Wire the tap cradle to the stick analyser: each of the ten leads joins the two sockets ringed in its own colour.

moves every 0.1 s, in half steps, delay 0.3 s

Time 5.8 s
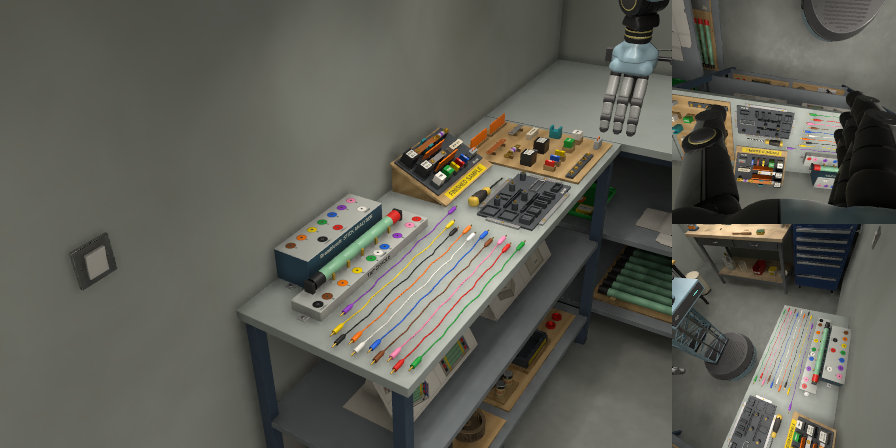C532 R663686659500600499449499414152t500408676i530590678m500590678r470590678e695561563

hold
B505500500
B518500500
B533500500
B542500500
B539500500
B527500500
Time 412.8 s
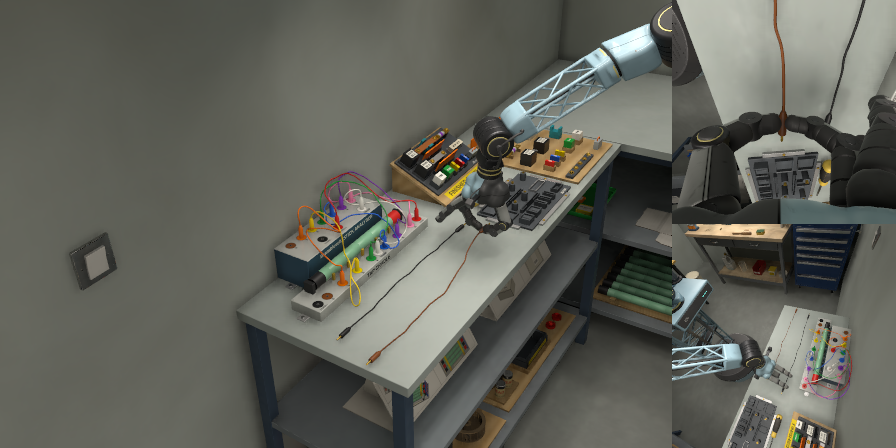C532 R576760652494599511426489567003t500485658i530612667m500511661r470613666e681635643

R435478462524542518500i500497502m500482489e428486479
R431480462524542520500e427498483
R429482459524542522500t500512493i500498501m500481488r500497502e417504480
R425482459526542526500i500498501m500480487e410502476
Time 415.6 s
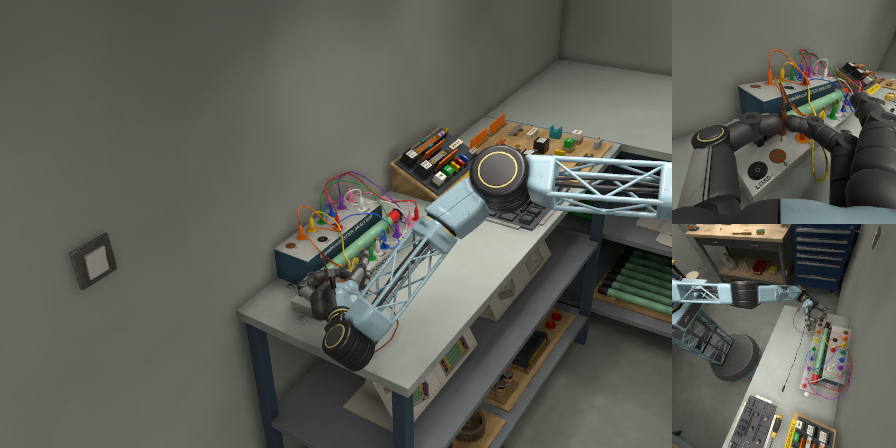C532 R476753599483503598599499517003t500485658i530595676m500511661r470594676e572682577

hold
hold
hold
hold
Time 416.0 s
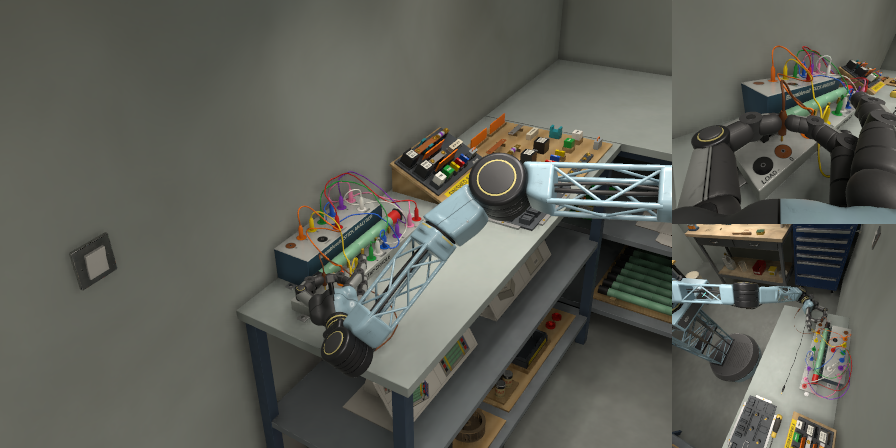C532 R475755599482503598598500518003t500485658i530595676m500511661r470594676e571686575

hold
hold
R502508498
R506516499
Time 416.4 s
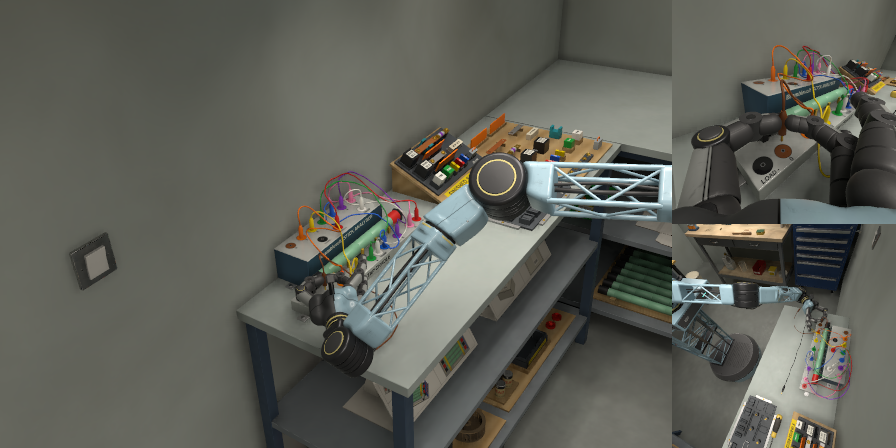C532 R475755599482503598598500518003t500485658i530595676m500511661r470594676e571686575

R504522498
R502518500
R500514500
R500510502
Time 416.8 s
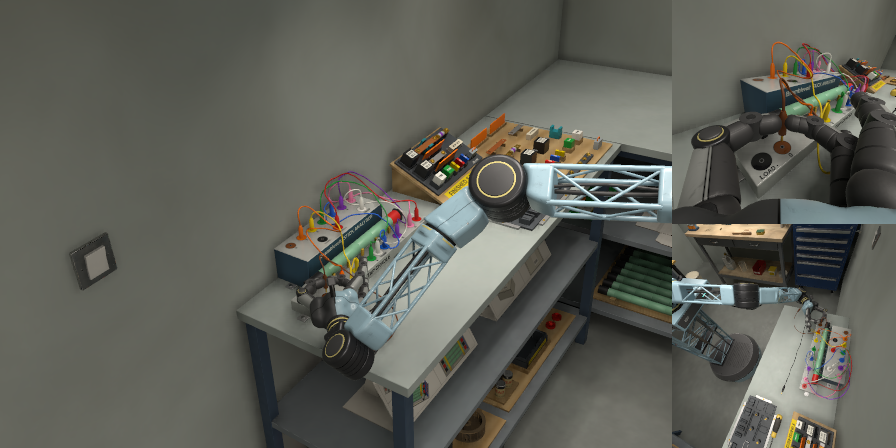C532 R476757599482503598598500518003t500485658i530595676m500511661r470594676e571687575

R500508502
R500506500
hold
R500502500
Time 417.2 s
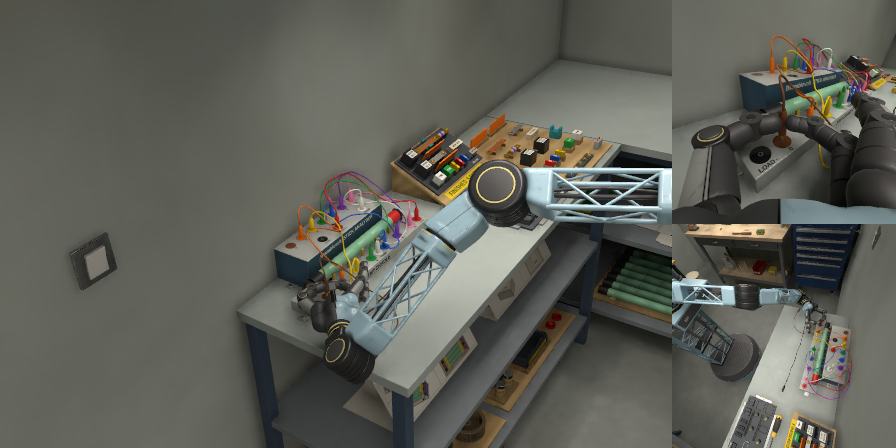C532 R476760599482503598598500518003t500485658i530595676m500511661r470594676e571689574

hold
hold
R500506500
R500512500
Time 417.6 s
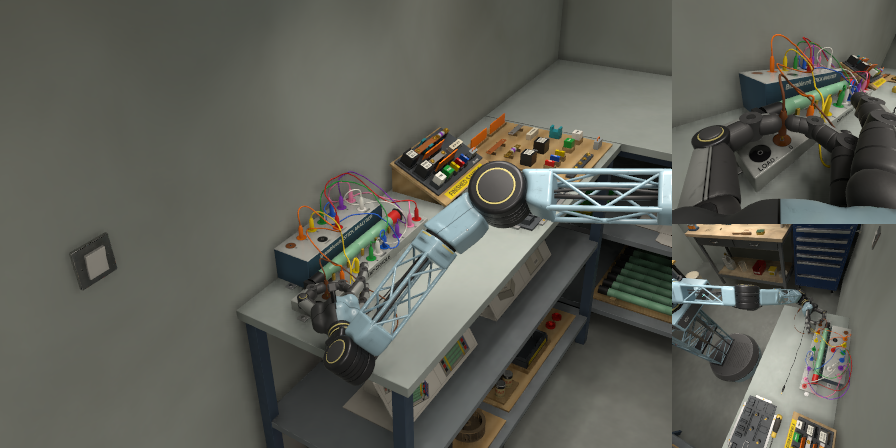C532 R476761599482503598598500518003t500485658i530595676m500511661r470594676e571689573

R500522500
R500526500
R500526500t500519487m500470477
R500522500
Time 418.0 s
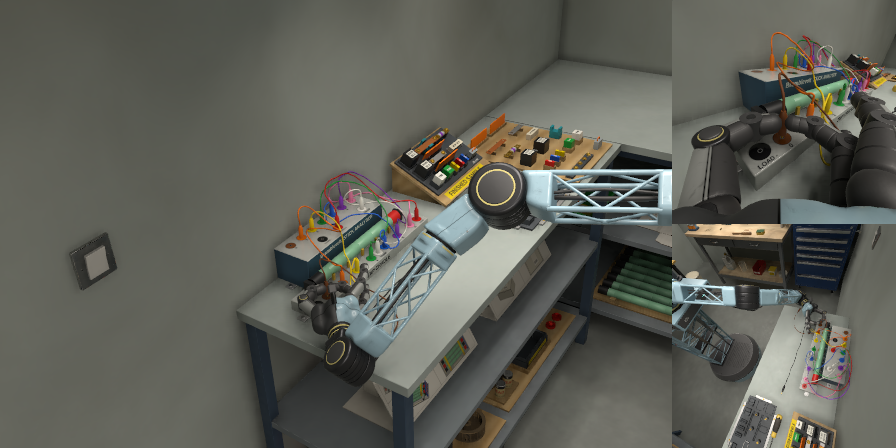C532 R476762599482503598598500518003t500485658i530595676m500511661r470594676e571690573

R500522500
hold
hold
hold
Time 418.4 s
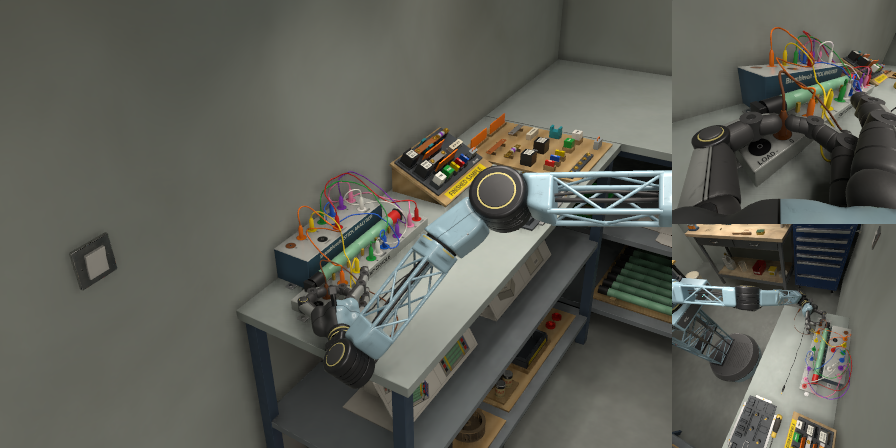C532 R476764599482504598598501518002t500485658i530595676m500511661r470594676e571692573

hold
R500508500
R500498500
R500496500
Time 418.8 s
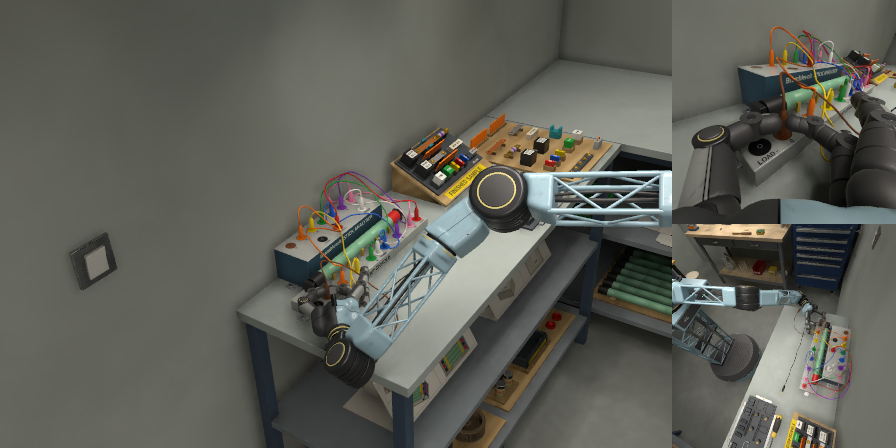C532 R476764599482504598598501518002t500485658i530595676m500511661r470594676e571692573

hold
hold
hold
hold
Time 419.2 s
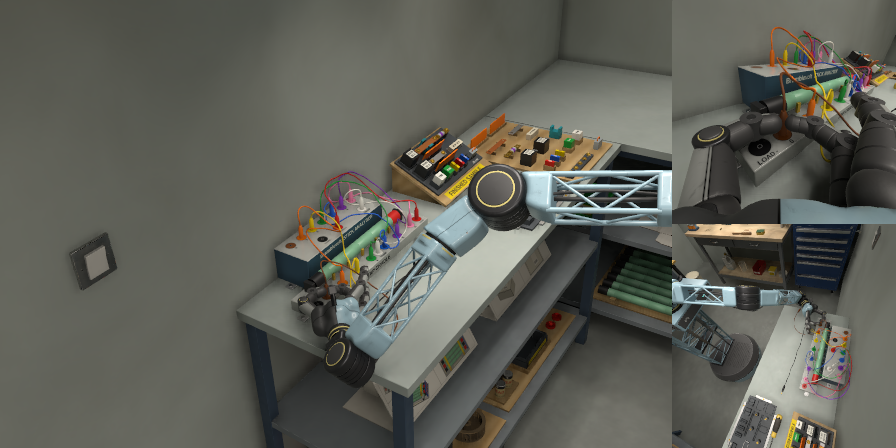C532 R476763599482504598598500518002t500485658i530595676m500511661r470594676e571691573

Rm500470478
Rt500515490i500504498m500475482r500505498
R500500500t500505495i500514493m500489491r500517491
Rt500495500i500524485m500505498r500524486
Rt500493500i500519488m500509499r500519488
Rt500492501i500514490m500510500r500513491
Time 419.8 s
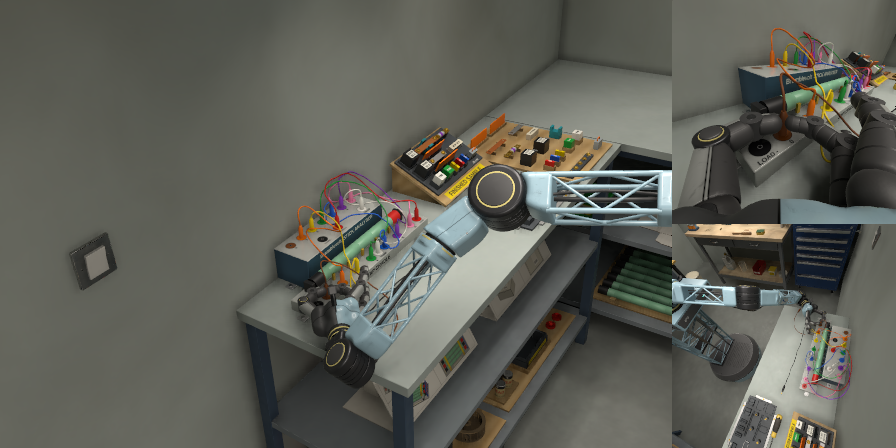C532 R476763599482503598598500518002t500485658i530596675m500511661r470595675e571691573

Rt500495500i500508494m500506501r500509493
Rt500498500i500506495m500502500
hold
Rm500499500
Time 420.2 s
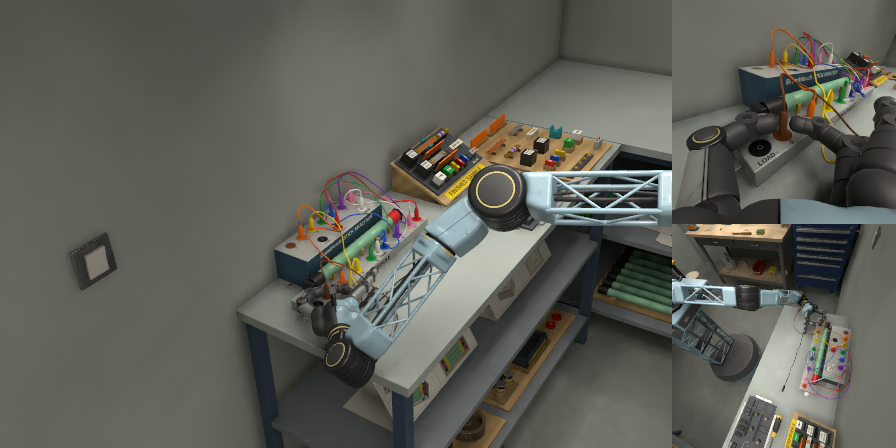C532 R476763599482503598598500518015t500480658i530619662m500518660r470619662e571691573

R502502500
hold
R500502498
R501502490
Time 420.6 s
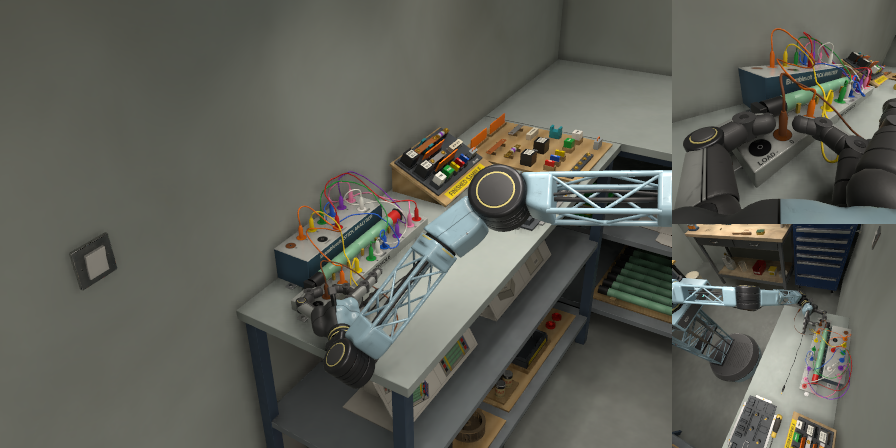C532 R476763599482503598598500518019t500477658i530624657m500520660r470625657e571691573

R504500482
R507490472
R507474467
R507456463
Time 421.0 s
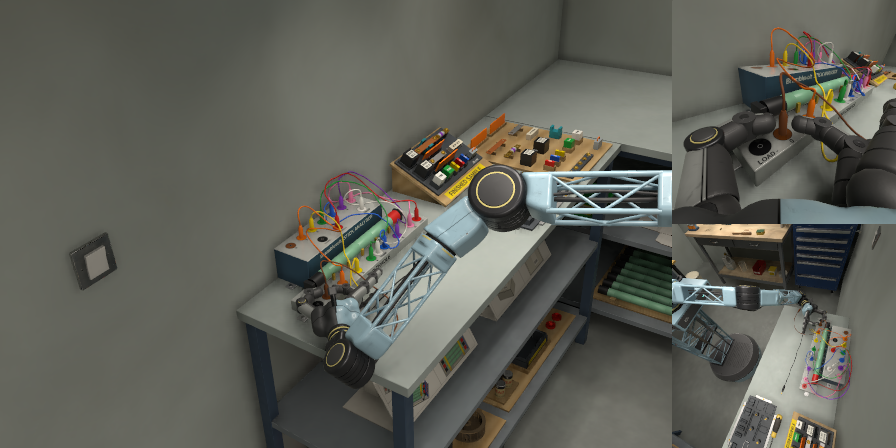C532 R476763598482504598598500518018t500477658i530625657m500520660r470625657e571691573

R507442463
R505432464e488434481
R505430468
R504448478
